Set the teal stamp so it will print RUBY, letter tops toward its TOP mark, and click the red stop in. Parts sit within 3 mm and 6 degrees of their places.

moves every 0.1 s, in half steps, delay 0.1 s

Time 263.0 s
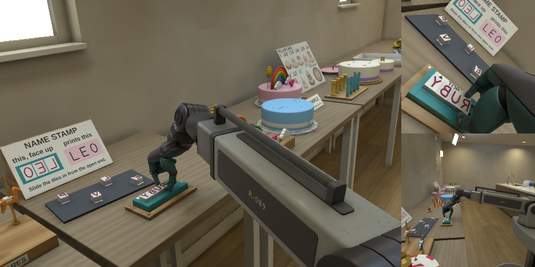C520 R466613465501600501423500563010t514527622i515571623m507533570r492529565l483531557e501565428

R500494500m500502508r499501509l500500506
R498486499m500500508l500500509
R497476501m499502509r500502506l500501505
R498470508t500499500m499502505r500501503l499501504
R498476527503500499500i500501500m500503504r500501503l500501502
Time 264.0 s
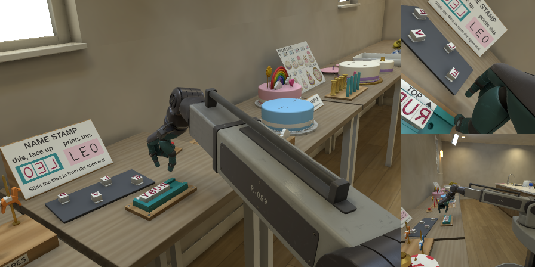C520 R465607484507599507423500563017t515522622i516573623m506536586r492531578l482532570e497559440

R493500607514500490500
R493500607514500490500
R493502607514500490500
R493502607514500490500
R494502605514500490500
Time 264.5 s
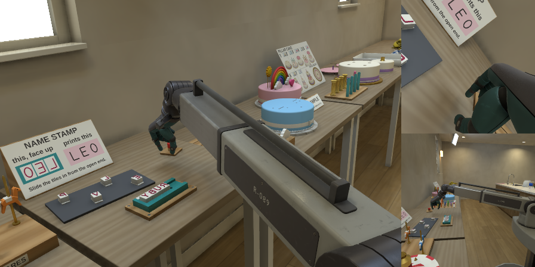C520 R464607513516597519422501563017t515522622i516573623m506536587r492531578l482532570e491559464

R491500606516500490500
R492500598513500492500
R493500586511498493500
R495500570510498495500
R497500547508500496500
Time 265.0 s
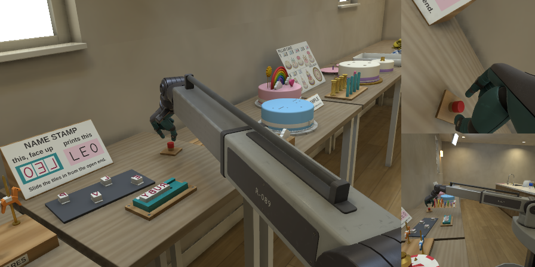C520 R463607540524593529422501563017t515522622i516573623m506536587r492531578l482532570e485560486

R500500525505500497500
R499500508
hold
hold
R500502500
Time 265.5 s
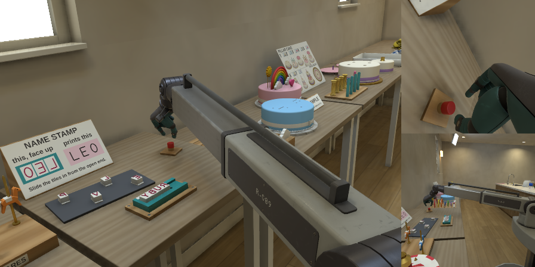C520 R463607545525591531422500562017t515522622i516573623m506536587r492531578l482532570e484560491

R503512499
R505524497501500498500
R505530497
R503526499
R500520500
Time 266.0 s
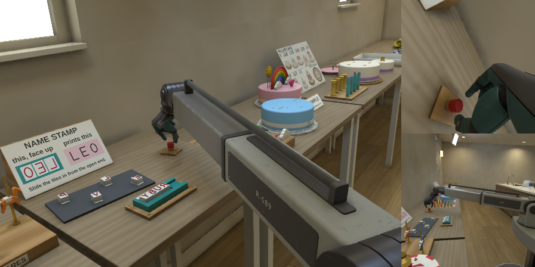C520 R464611544526591532422501562017t515522622i516573623m506536587r492531578l482532570e484564491

R500516500
R500510500
hold
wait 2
Rt500503500i500499500
R498498499t500504500i500497500
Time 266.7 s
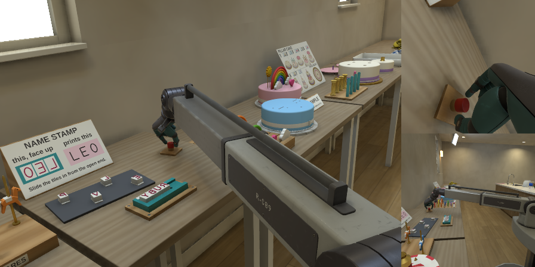C520 R464615544526591532422501562017t515522622i516573623m506536587r492531578l482532570e484568491

hold
Rt500503500
Rt500503500i500498500
hold
Rt500503500i500498500
Rt500503500
Rt500503500i500498500
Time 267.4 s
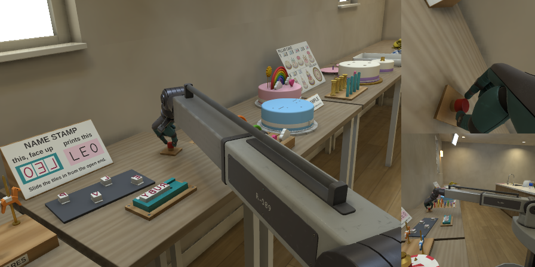C520 R464615544526591532422501562009t515529622i516569623m506536587r492531578l482532570e484567491

Rt500503500
Rt500503500i500498500
Rt500501500i500498500
Rt500499500i499500500
Rt501510496i501490498m500500498r500500498l501500499
Rt502519493i503481496m500498496r500499496l501499496
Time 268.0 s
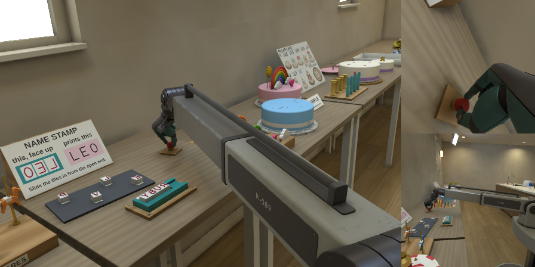C520 R464615544526591532422501562006t515531622i515568623m506536587r492531578l482532570e484567491

Rt501517494i502484496m500498496l502499496
R499492502m500498496r500499496l502499496
R499480502i502483496m500498496r500499496l502500496
R501470498t502517494m500499496r500499496l501499496
R501466492m500499496r500499496l501499496
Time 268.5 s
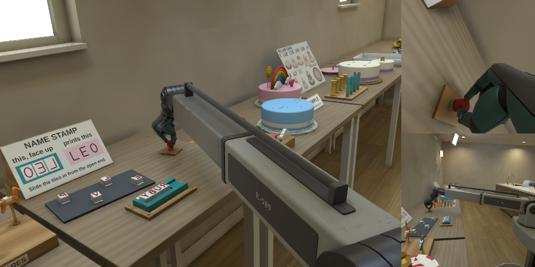C520 R464613544526591532422501562002t515533621i515566623m506534581r492530573l483531565e484566491

R502466475t503518493i503482495m500499496r500499496l500499496
R505470451i503481495m500499496r500499496
R509478425t503518493i503480495m500499496r500499496
R510488402t502519492m501499496r500499496l500501498
R510494390t503521492i503478494m501500496r500500496
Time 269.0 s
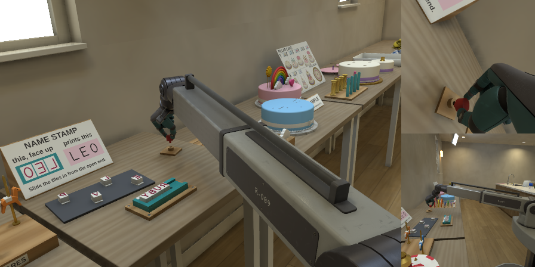C520 R465604534526591532422501562001t515533621i516566623m506532575r492528568l483530559e486559480

R511498386t503523490i503475492
R513502387t504526488i504472490m500500497
R511502386t504527487i504472490m500500498r500501498
R511502388
R513502389r500501498
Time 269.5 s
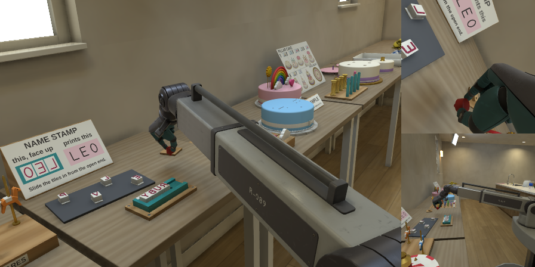C520 R468603503526591532422500562000t516533621i515565622m507532571r492528565l483531557e490559450

R511506392
R510512404
R507518427
R506524449
R501526471
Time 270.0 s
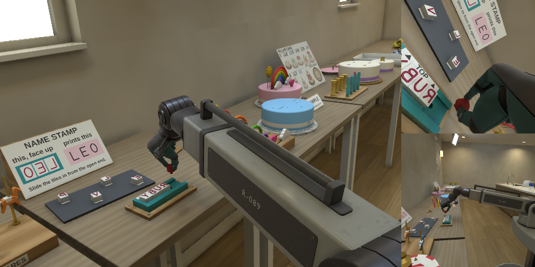C520 R470605477526591532422500562000t516534621i515565623m507532570r492529564l483531557e494561424

R498526487
R497518497498500499500
R497508501
hold
hold
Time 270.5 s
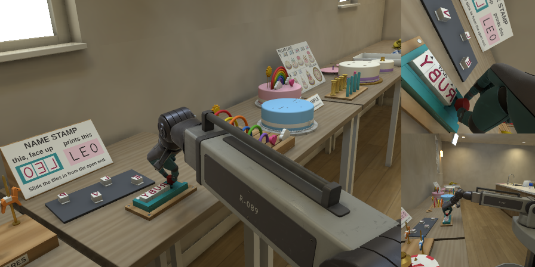C520 R471611471526591532422501562000t516534621i515565623m507532570r492529564l483531557e494565420

R499500491499500502500
R497500484
R497502489
R499506497
R499508502
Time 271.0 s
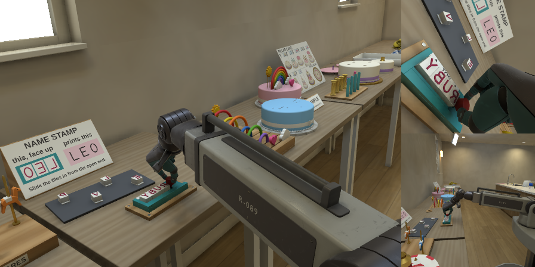C520 R470611469526591532422500562000t516534621i515565623m507532570r493529564l483531557e495566418

R499508502
R500510500
R500510500
R499508502
hold
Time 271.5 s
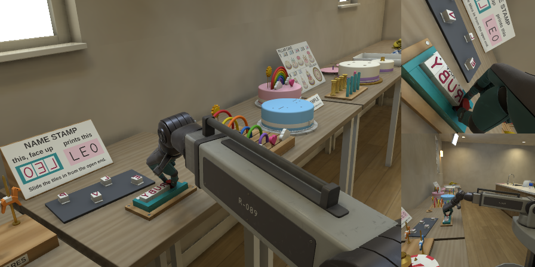C520 R470613469526591531422500562000t516534621i516565623m507532570r492529564l483531557e495567417

hold
Rt502514495i502485497
Rt500499500i500499500r500500501
Ri500501500r500500501
Rt500499500r500500499
Rr500500499
Rt500499500i500501500
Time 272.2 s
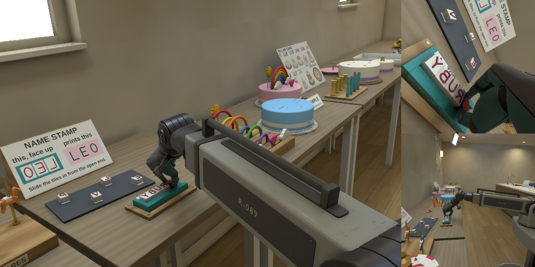C520 R470614469526591531422500562003t515532621i515568623m507532570r493529565l483531557e495568418

Rt500496500i500503500
Rt501496500
Rt501496500
Rt501497500i500500499
R499494502497500503500t501497500i500498500
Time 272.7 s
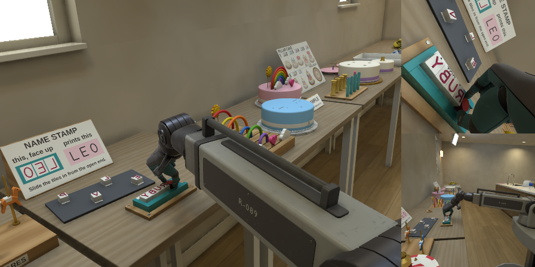C520 R470614469526591531422500562007t515530621i515570623m507532570r493529565l483531557e495568418

R499482504492500506500i500497500
R494478511483500513500t500498500i500498500m500500503r499500503l500500504
R489484520472500522500t500498501i499500500m499502511r499501506l500500505
R486490525464500528500t499498501m499502509l500499507
R485498527464500528500l500501508
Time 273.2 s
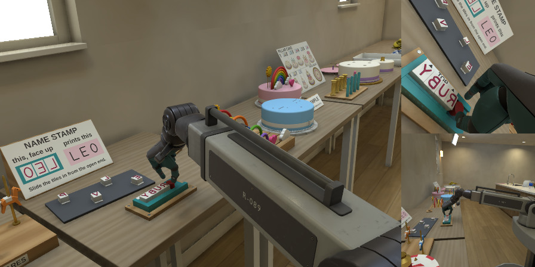C520 R469610470518596522422500563008t516527621i516568623m507532571r492529567l483531559e497563425

R489506522474500521500i500501500m500501506r500501503l500501505
R494514511486500510500m500501506r500501503l500501504
R497516501r499501503
R500518500m500501503r499501503l500501502
R499524502m500501502l500501502
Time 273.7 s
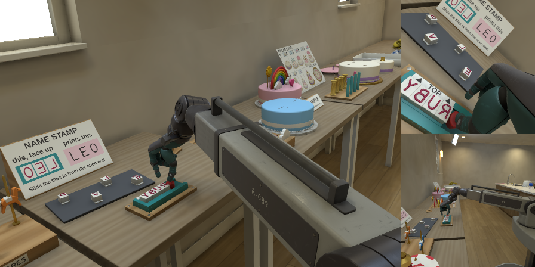C520 R466611474500600499422501563012t514525621i515570623m507535584r492531575l482531567e500563437

R497528503m500501502r500500502l500501502
R497528503t500498502l500501502
hold
Rt501499503l501500502
Rt501498503
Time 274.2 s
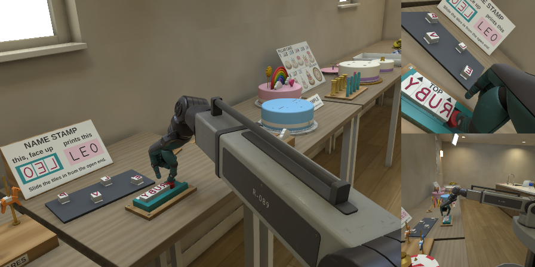C520 R466612473501600498422502563012t515526620i515570623m507536587r491532578l481532569e500564438

Rt501498504
R497522501
R497516501
R497500501
R499476502
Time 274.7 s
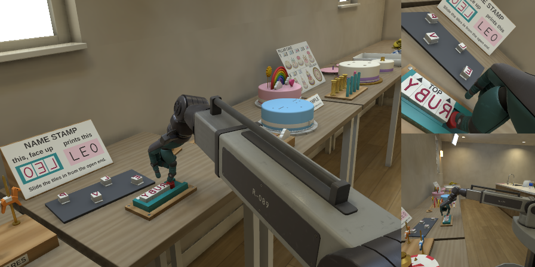C520 R466611474501600498422502563012t515525622i515570623m507536587r491531578l482532570e499563438

R500450500
R501430498t500501499
R501430498t500501498
R500438500
R499454502
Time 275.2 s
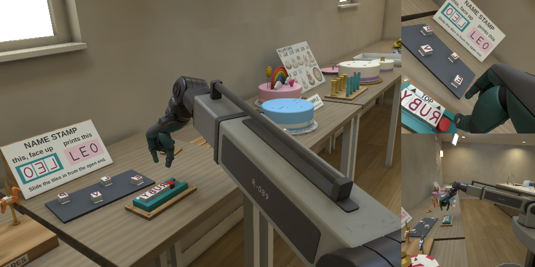C520 R466598474500600500422501563013t515525623i515570623m507536587r491531578l482532570e500552437

R499472502
R499484502
hold
hold
hold
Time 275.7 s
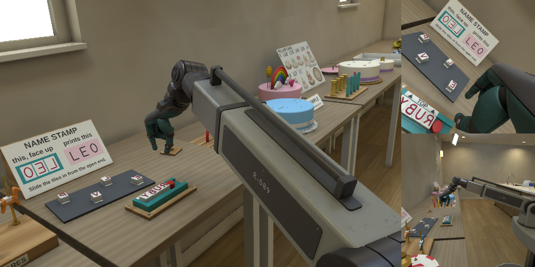C520 R466590474500600500422500563013t515525622i515570623m507536587r491531578l482532570e500545437

hold
hold
hold
hold
hold
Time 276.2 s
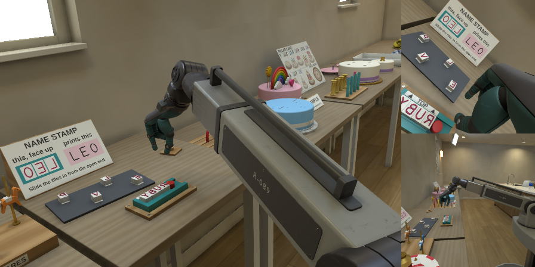C520 R466590474500600500422500563013t515525622i515570623m507536587r491531578l482532570e500546437

hold
hold
hold
hold
hold
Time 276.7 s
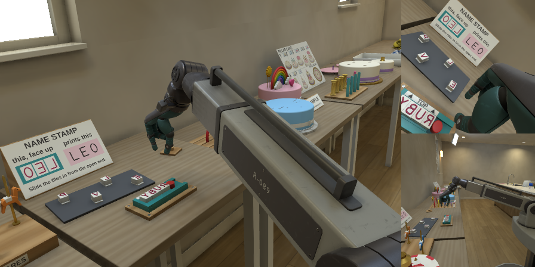C520 R466590474500600500422500563013t515525622i515570623m507536587r491531578l482532570e500546437

done
